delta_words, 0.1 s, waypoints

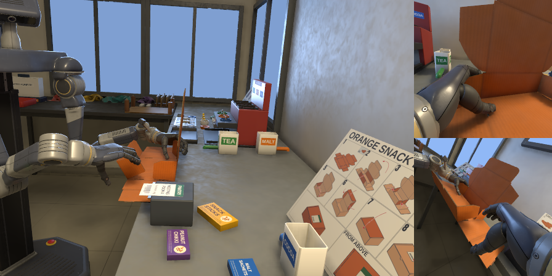R -254 355 889, 30 85 44, 60 -52 61, 88, tips 15 -5 124, 21 98 125, 4 99 125, -12 99 122, -28 99 105. L -107 391 1220, 37 53 -76, -89 45 -12, 51, tips 19 -3 125, 26 -66 125, 4 -71 125, -12 -73 122, -27 -78 109. Base. Camera 1204, 1 25 97, 100 -6 0

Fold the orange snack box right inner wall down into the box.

R left 9 down 22 near 34 tipaway 6 cw 2 tipright 6 open 1t500500500i500500500m500500500r500499500l500500500 L down 5 near 1 tipright 1 close 1t494500499i499503499m500500500r500500500l500500500 B501500500
